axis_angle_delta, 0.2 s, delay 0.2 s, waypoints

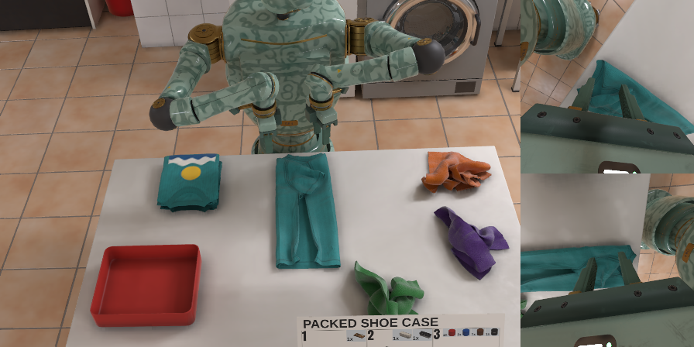R 401 -56 130, 2 1 -100, -98 -17 -2, 38. L 349 103 109, -1 -1 -100, 90 44 -1, 43. Base. Camera 1849 70 1455, -71 -8 -71, -3 100 -8

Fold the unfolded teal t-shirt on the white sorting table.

right position: -1.7 1.1 -1.0; rotation: -0.07 0.23 -0.97 3.1
left position: -0.3 0.1 -0.4; rotation: 0.00 0.00 -1.00 8.5; gripper: 3.9
base: 0.0 0.0 0.0
